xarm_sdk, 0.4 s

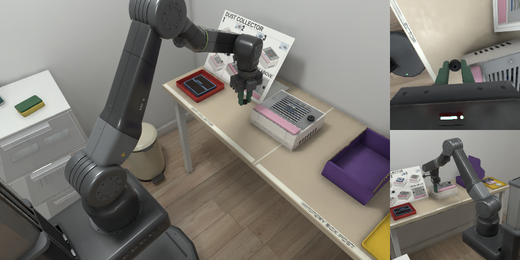R 662 -4 113, 0 0 -100, 95 -32 0, 24. Camera 25 -478 765, 43 55 -72, 73 -68 -7
arm.set_servo_cartesian([661.7, -3.8, 112.7, -179.9, 0.0, 71.3])
arm.set_gripper_position(183)

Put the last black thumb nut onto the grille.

arm.set_servo_cartesian([714.1, -26.9, 120.2, -180.1, 0.1, 118.8])
arm.set_gripper_position(81)
